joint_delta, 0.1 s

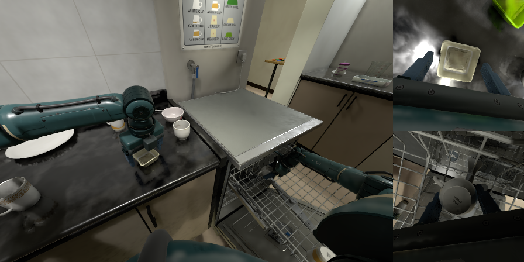R joints 31 60 -50 51 -77 54 106, 457 -520 587, 28 28 -92, 71 -70 0, 62. L joints 97 23 -91 103 84 -96 113, 456 70 893, 20 15 -97, 56 -83 -1, 91. Torso joints 281. Base. Head -14 37. Camera 114 -21 1223, 78 -19 -60, -24 -97 0

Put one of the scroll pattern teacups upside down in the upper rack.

R503485499480498497490494 L488502493499487509502500 B500500500 E501500
